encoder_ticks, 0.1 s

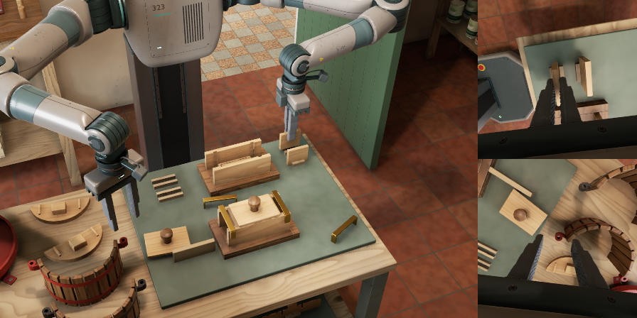R joints 99 44 -97 85 -83 89 -162, 680 -313 180, 0 0 -100, 39 -92 0, 50. L joints 89 52 -99 135 82 -83 -8, 438 231 80, 1 0 -100, 100 -1 1, 9. Torso joints 657. Base. Camera 1673 -407 1247, -69 26 -68, 36 93 0
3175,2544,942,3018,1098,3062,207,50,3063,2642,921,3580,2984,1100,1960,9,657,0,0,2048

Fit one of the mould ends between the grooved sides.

3175,2544,942,3018,1098,3062,207,50,3103,2635,947,3587,3035,1074,1924,0,657,0,0,2048
